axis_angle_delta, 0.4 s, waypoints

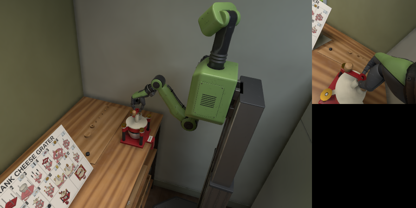R 428 -140 1078, 0 6 -100, 100 -2 0, 10, tips 16 29 124, 16 64 125, 6 45 63, -10 44 55. Base. Camera 44 871 1849, 22 -80 -56, -95 -32 9

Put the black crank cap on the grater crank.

position: 0.0 0.0 -0.3; rotation: 0.74 0.16 0.65 0.1; gripper: 0.0; thumb: 0.3 1.9 -0.6; index: 0.2 -1.8 -0.6; middle: 0.0 0.0 0.0; ring: 0.0 0.0 0.0
base: 0.0 0.0 0.0
